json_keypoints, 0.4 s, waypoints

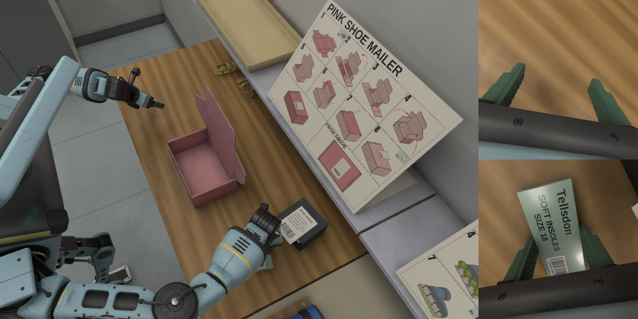R 637 -309 833, 1 1 -100, 96 -29 0, 55. L 517 400 891, 54 28 -79, 48 -88 2, 85. Base. Camera 422 -605 1905, 24 50 -84, 90 -43 0
{"right": {"points": [636.7, -310.2, 952.8, 601.5, -298.5, 832.7, 673.1, -319.8, 832.9]}, "left": {"points": [452.1, 366.2, 985.6, 542.6, 354.2, 891.7, 492.0, 445.9, 889.6]}, "base": [0.0, 0.0, 0.000]}

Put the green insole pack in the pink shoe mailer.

{"right": {"points": [636.4, -310.1, 958.8, 603.4, -299.1, 838.7, 671.1, -319.2, 839.0]}, "left": {"points": [452.1, 366.1, 985.2, 542.5, 354.1, 891.3, 491.9, 445.8, 889.3]}, "base": [-0.1, 0.0, 0.000]}
